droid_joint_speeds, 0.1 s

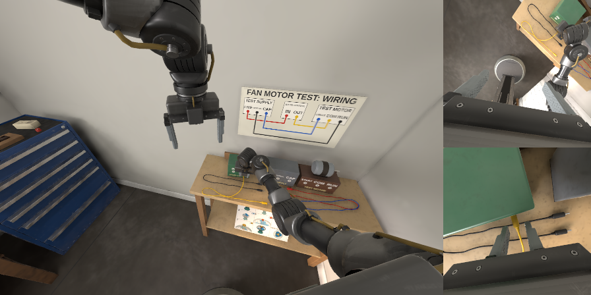R joints 34 7 -7 65 -30 -85 58, 657 -276 68, 23 -11 -97, -43 -90 0, 32. L joints 144 -7 -120 91 -50 53 -167, 457 -27 525, 0 0 -100, 0 -100 0, 110. Torso joints 866. Camera 134 -19 771, 74 -17 -65, -22 -98 0

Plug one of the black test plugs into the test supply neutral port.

[-0.01, -0.01, -0.30, 0.08, 0.64, -0.28, 0.73, 0.71, -0.02, -0.03, -0.03, -0.05, 0.00, 0.02, -0.03, 0.00, 0.000]
